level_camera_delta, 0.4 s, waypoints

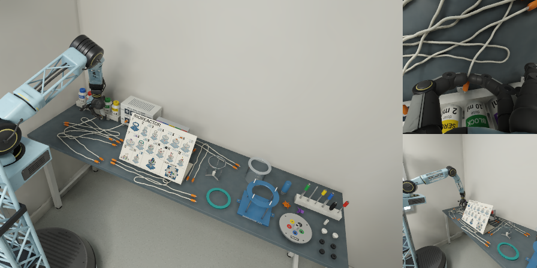R -526 1166 1483, -7 100 3, -85 -7 53, 0, tips 0 -16 158, 30 118 162, 0 6 161, -30 118 162. Base. Camera 2015, 11 62 78, 98 -17 0

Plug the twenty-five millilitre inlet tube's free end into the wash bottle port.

R488434516514524501500t500503499i500500500m500494497r500500500
